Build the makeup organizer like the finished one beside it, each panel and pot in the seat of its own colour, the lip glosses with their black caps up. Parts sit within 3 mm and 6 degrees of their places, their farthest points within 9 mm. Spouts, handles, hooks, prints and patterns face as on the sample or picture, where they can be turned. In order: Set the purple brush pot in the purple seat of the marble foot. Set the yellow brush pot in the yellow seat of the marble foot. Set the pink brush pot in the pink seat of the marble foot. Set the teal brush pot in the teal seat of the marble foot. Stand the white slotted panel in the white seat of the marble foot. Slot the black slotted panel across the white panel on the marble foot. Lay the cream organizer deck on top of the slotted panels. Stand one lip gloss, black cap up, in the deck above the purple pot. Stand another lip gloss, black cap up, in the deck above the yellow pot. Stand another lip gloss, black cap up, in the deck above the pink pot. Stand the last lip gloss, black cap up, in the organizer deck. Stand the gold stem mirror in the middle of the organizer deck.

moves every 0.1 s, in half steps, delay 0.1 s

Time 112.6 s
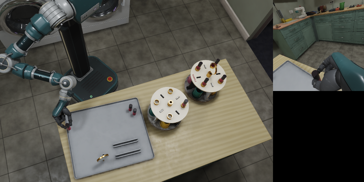C565 R432813345540568439416500445005t515531624i516560625m507544566r491540558l479540553e357780414

R563452505500490500500m500500497r499501499
R585454507500488500500
R597458510500486500500m500501498r499501499l500501499e570524451
R606458510500484500500e579528454
R606458510498484499500e587532461
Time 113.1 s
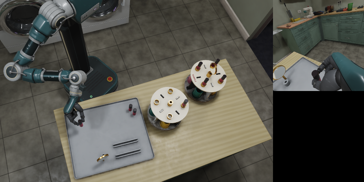C565 R454802347547568444423500436006t515531624i516560625m507545563r490541557l479541552e373785403

R604458509498484499500r500501499l500501499e591532467
R604458509500484500500e594524469
R604458509500484500500e597516473
R603458511500484500500e597512476
R603460511500484500500e596508479
